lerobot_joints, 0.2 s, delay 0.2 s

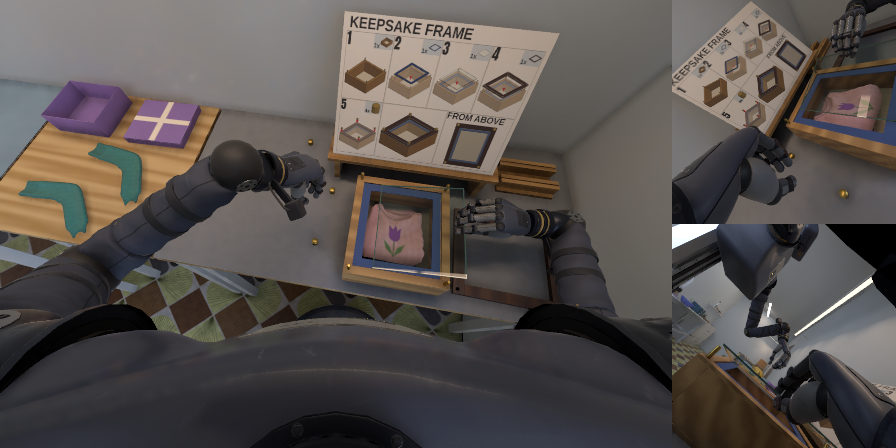R joints -5 33 9 74 126 -105 -110, 350 -288 900, 12 83 -54, -7 55 83, 0, tips 15 38 124, 21 52 126, 4 52 125, -12 47 121, -27 49 108. L joints 28 35 -50 128 35 -78 20, 407 57 953, 0 0 -100, -71 71 0, 12, tips 15 -33 125, 21 -60 126, 4 -60 125, -13 -61 121, -27 -63 109. Torso joints 780. Base. Head 0 66. Camera 110 0 1468, 41 0 -91, 0 -100 0
{"right_j1.pos": -4.7, "right_j2.pos": 33.5, "right_j3.pos": 9.5, "right_j4.pos": 73.6, "right_j5.pos": 125.7, "right_j6.pos": -104.5, "right_j7.pos": -109.5, "right_grip.pos": 0, "right_thumb_x.pos": 15.1, "right_thumb_y.pos": 38.4, "right_thumb_z.pos": 124.4, "right_index_x.pos": 21.1, "right_index_y.pos": 52.4, "right_index_z.pos": 125.7, "right_middle_x.pos": 4.3, "right_middle_y.pos": 52.1, "right_middle_z.pos": 125.0, "right_ring_x.pos": -12.1, "right_ring_y.pos": 47.5, "right_ring_z.pos": 120.8, "right_little_x.pos": -27.2, "right_little_y.pos": 49.0, "right_little_z.pos": 108.5, "left_j1.pos": 28.2, "left_j2.pos": 35.2, "left_j3.pos": -49.5, "left_j4.pos": 128.5, "left_j5.pos": 35.4, "left_j6.pos": -77.9, "left_j7.pos": 20.2, "left_grip.pos": 12, "left_thumb_x.pos": 15.5, "left_thumb_y.pos": -33.5, "left_thumb_z.pos": 124.6, "left_index_x.pos": 21.0, "left_index_y.pos": -60.2, "left_index_z.pos": 125.6, "left_middle_x.pos": 4.0, "left_middle_y.pos": -60.2, "left_middle_z.pos": 125.4, "left_ring_x.pos": -12.7, "left_ring_y.pos": -60.6, "left_ring_z.pos": 121.4, "left_little_x.pos": -27.1, "left_little_y.pos": -62.7, "left_little_z.pos": 109.0, "t1.pos": 779.7, "forward.pos": 0.0, "left.pos": 0.0, "turn_left.pos": 0.0, "pan.pos": -0.1, "tilt.pos": 65.9}

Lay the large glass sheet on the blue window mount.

{"right_j1.pos": -2.8, "right_j2.pos": 34.2, "right_j3.pos": 5.7, "right_j4.pos": 67.3, "right_j5.pos": 127.0, "right_j6.pos": -105.7, "right_j7.pos": -115.1, "right_grip.pos": 0, "right_thumb_x.pos": 16.7, "right_thumb_y.pos": 63.7, "right_thumb_z.pos": 112.6, "right_index_x.pos": 19.1, "right_index_y.pos": 32.0, "right_index_z.pos": 115.0, "right_middle_x.pos": 4.5, "right_middle_y.pos": 51.2, "right_middle_z.pos": 124.3, "right_ring_x.pos": -11.9, "right_ring_y.pos": 46.5, "right_ring_z.pos": 120.4, "right_little_x.pos": -27.2, "right_little_y.pos": 49.0, "right_little_z.pos": 108.5, "left_j1.pos": 28.2, "left_j2.pos": 35.2, "left_j3.pos": -49.5, "left_j4.pos": 128.4, "left_j5.pos": 35.4, "left_j6.pos": -77.9, "left_j7.pos": 20.2, "left_grip.pos": 12, "left_thumb_x.pos": 15.6, "left_thumb_y.pos": -33.4, "left_thumb_z.pos": 124.6, "left_index_x.pos": 21.2, "left_index_y.pos": -60.6, "left_index_z.pos": 125.8, "left_middle_x.pos": 4.3, "left_middle_y.pos": -59.9, "left_middle_z.pos": 125.6, "left_ring_x.pos": -12.7, "left_ring_y.pos": -60.5, "left_ring_z.pos": 121.4, "left_little_x.pos": -27.1, "left_little_y.pos": -62.7, "left_little_z.pos": 109.0, "t1.pos": 780.0, "forward.pos": 0.0, "left.pos": 0.0, "turn_left.pos": 0.0, "pan.pos": 0.0, "tilt.pos": 65.9}
